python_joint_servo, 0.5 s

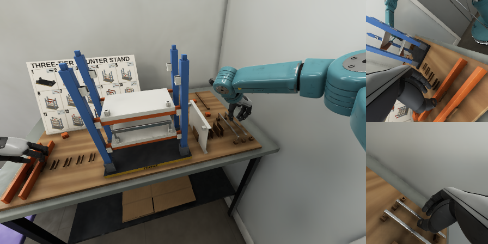R joints 119 36 -123 76 -105 89 -49, 629 -382 899, 13 0 -99, 0 -100 0, 20, tips 15 29 125, 21 64 125, 4 64 126. L joints 83 52 -63 60 111 -74 -96, 628 361 879, 34 0 -94, 0 100 0, 25, tips 15 -27 124, 21 -67 125, 4 -67 125. Torso joints 213. Base. Head -16 38. Camera 192 -24 1279, 76 -22 -61, -27 -96 0
right.servo_j([2.074, 0.627, -2.149, 1.318, -1.831, 1.547, -0.852])
right.gripper.move(0.020)
right.move_thumb(0.015, 0.029, 0.125)
right.move_index(0.021, 0.064, 0.125)
right.move_middle(0.004, 0.064, 0.126)
left.servo_j([1.457, 0.904, -1.104, 1.047, 1.936, -1.299, -1.673])
left.gripper.move(0.025)
left.move_thumb(0.015, -0.027, 0.124)
left.move_index(0.021, -0.067, 0.125)
left.move_middle(0.004, -0.067, 0.125)
torso.move(0.213)
base.move(0.000, 0.000, 0.000)
head.move(-0.278, 0.662)

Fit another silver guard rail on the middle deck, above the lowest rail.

right.servo_j([2.032, 0.630, -2.157, 1.328, -1.858, 1.507, -0.817])
right.gripper.move(0.018)
right.move_thumb(0.015, 0.030, 0.125)
right.move_index(0.021, 0.063, 0.125)
right.move_middle(0.004, 0.063, 0.126)
left.servo_j([1.457, 0.904, -1.104, 1.045, 1.936, -1.299, -1.674])
